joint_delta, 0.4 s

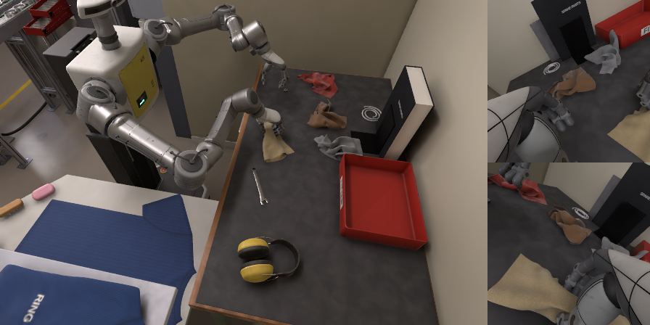R joints 67 34 -68 109 42 -75 72, 646 36 952, -4 8 -100, 95 33 -1, 28, tips 15 30 133, 24 73 134, 6 75 135, -11 79 131. L joints 60 66 -49 125 60 -83 78, 626 226 1052, -7 -15 -99, -99 -9 9, 54, tips 13 -16 134, 25 -86 135, 7 -86 135, -11 -86 132. Torso joints 717. Base. Camera 727 -835 1820, -14 61 -78, 98 21 -1

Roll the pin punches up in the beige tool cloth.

R504501503501505497499492t500506500i500497500m500497500r500499501 L500500500500500500500501t500500500i500501500m500501500r500501500 B500500500
